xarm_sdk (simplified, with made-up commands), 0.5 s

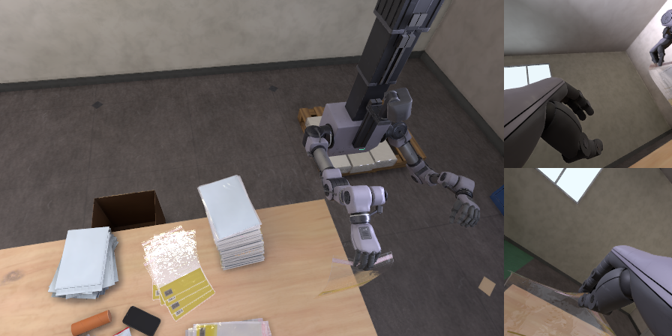R 748 -311 622, 50 -4 -86, 86 -7 50, 0, tips 14 37 125, 21 50 126, 5 49 126, -11 47 122, -28 49 110. L 589 242 437, 63 -63 -45, -49 12 -86, 40, tips 15 -19 124, 23 -74 126, 5 -75 125, -13 -75 122, -34 -75 109. Base. Camera 1002 -799 1608, -57 16 -81, 19 98 6
right.set_servo_cartesian([748.2, -310.8, 622.4, 149.7, -0.1, 85.2])
right.set_gripper_position(0)
right.move_thumb(14.2, 37.3, 125.4)
right.move_index(20.7, 50.2, 125.6)
right.move_middle(5.0, 49.3, 126.1)
right.move_ring(-10.8, 47.2, 122.0)
right.move_little(-28.4, 48.5, 109.5)
left.set_servo_cartesian([589.1, 242.1, 437.3, -117.4, -13.5, -128.1])
left.set_gripper_position(357)
left.move_thumb(15.1, -19.0, 124.1)
left.move_index(22.9, -74.0, 125.8)
left.move_middle(5.0, -74.7, 125.3)
left.move_ring(-13.3, -75.0, 121.7)
left.move_little(-33.9, -75.0, 109.2)
base.move(0.0, 0.0, 0.0)

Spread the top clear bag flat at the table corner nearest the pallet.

right.set_servo_cartesian([791.4, -317.2, 560.4, 153.3, 0.2, 85.2])
right.move_thumb(15.6, 45.8, 122.7)
right.move_index(20.7, 45.0, 123.8)
right.move_middle(5.0, 46.8, 124.5)
right.move_ring(-10.3, 47.2, 122.0)
right.move_little(-28.4, 48.8, 109.5)
left.set_gripper_position(362)
left.move_thumb(15.2, -19.0, 124.1)
left.move_index(23.0, -74.1, 125.8)
left.move_middle(5.0, -74.6, 125.3)
left.move_ring(-13.4, -74.8, 121.7)
left.move_little(-34.1, -74.7, 109.3)
base.move(-0.3, -0.1, 0.0)
